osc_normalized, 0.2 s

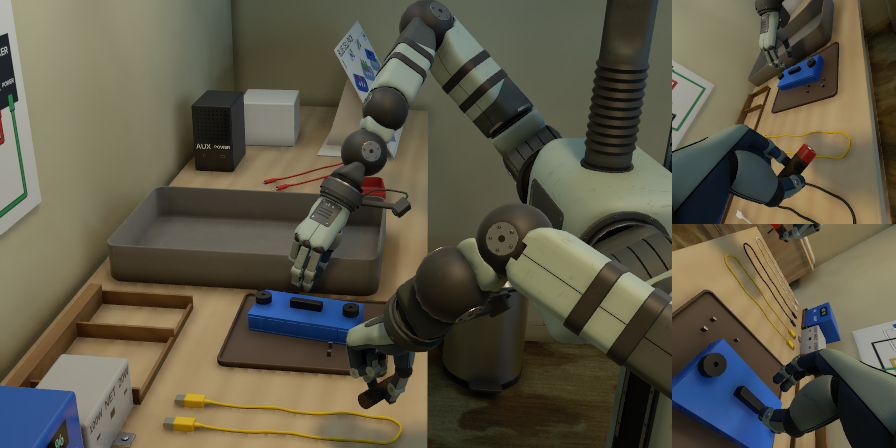R 454 -45 89, 25 -10 -96, 50 86 4, 28, tips 13 19 104, 20 59 105, 6 60 105, -8 34 55. L 380 267 111, 0 0 -100, -64 77 0, 5, tips 14 -27 104, 13 -52 105, 5 -38 53, -8 -37 47. Base. Camera 470 987 630, -5 -91 -40, -100 5 1

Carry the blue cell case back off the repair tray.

[0.036, -0.012, 0.003, -0.085, -0.018, 0.257, 0.29, 0.000, 0.000, 0.000, 0.000, 0.000, 0.000, 0.000, 0.000, 0.000, 0.000, 0.000, 0.000, 0.000, 0.000, 0.000, 0.000, 0.000, 0.000, 1.00, 0.000, 0.000, 0.000, 0.000, 0.000, 0.000, 0.000, 0.000, 0.000, 0.000, 0.000, 0.000, 0.000, 0.000, 0.000]
